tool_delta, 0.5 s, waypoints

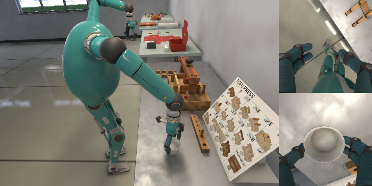R 122 612 566, 2 100 1, 53 -1 85, 71, tips 0 -47 145, 12 41 147, -12 40 146. L -87 348 1519, 0 100 1, 71 0 -70, 56, tips 0 37 146, 12 -36 147, -12 -36 146. Base. Camera 1418, -2 51 86, 100 5 0

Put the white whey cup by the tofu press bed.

R639636485501501480486t500511499i500490499m500489499 L500500500500500500501t500501500i500500500m500500500
